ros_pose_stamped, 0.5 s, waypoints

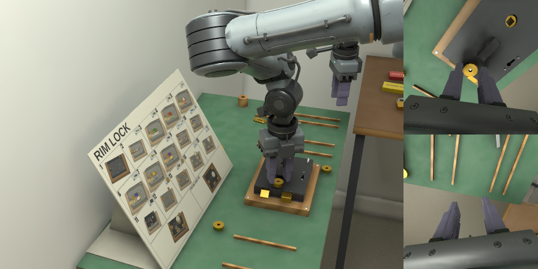R 188 -306 132, 0 0 -100, 38 -93 0, 40. L 288 32 77, 0 0 -100, -87 -50 0, 28. Base. Camera 124 1078 826, 27 -81 -52, -95 -31 -2
right_pose: {position: {x: 0.1884, y: -0.3062, z: 0.1319}, orientation: {x: -0.982, y: -0.191, z: 0.000, w: 0.001}}
right_gripper: {position: 0.0398}
left_pose: {position: {x: 0.2877, y: 0.0318, z: 0.0769}, orientation: {x: 0.866, y: -0.500, z: 0.000, w: 0.002}}
left_gripper: {position: 0.0281}
base: {forward: 0.0000, left: 0.0000, turn_left: 0.000}

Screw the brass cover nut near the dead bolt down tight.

right_pose: {position: {x: 0.1884, y: -0.3062, z: 0.1321}, orientation: {x: -0.982, y: -0.191, z: 0.000, w: 0.001}}
left_pose: {position: {x: 0.2878, y: 0.0320, z: 0.0764}, orientation: {x: 0.998, y: 0.065, z: -0.001, w: 0.000}}
base: {forward: -0.0001, left: 0.0001, turn_left: 0.000}
